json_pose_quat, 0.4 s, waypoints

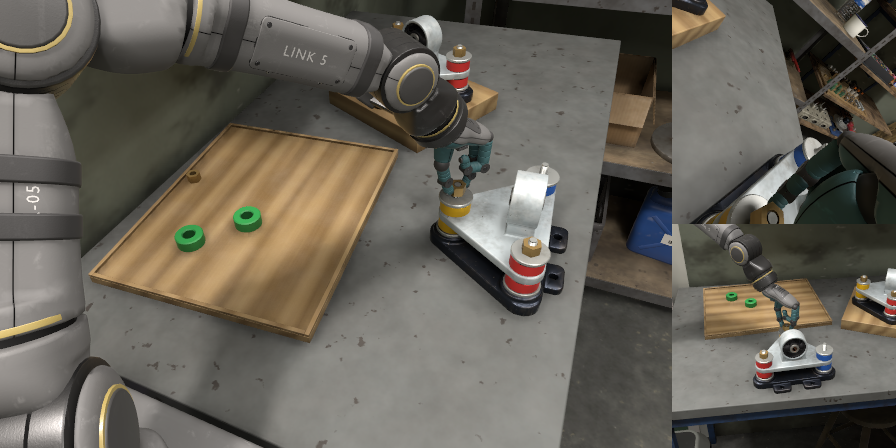R 547 -148 99, 1 0 -100, 79 -61 0, 7, tips 13 25 105, 14 51 106, 6 37 58. Base. Camera 12 -246 516, 66 34 -67, 41 -91 -6
{"arm": {"position": [0.547, -0.148, 0.099], "rotation": [0.001, -0.898, -0.441, -0.003], "gripper": 0.007, "thumb": [0.013, 0.025, 0.105], "index": [0.014, 0.051, 0.106], "middle": [0.006, 0.037, 0.058]}, "base": [0.000, 0.000, 0.000]}

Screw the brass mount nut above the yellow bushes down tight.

{"arm": {"position": [0.547, -0.147, 0.098], "gripper": 0.013, "thumb": [0.010, 0.021, 0.104], "index": [0.016, 0.055, 0.105]}}
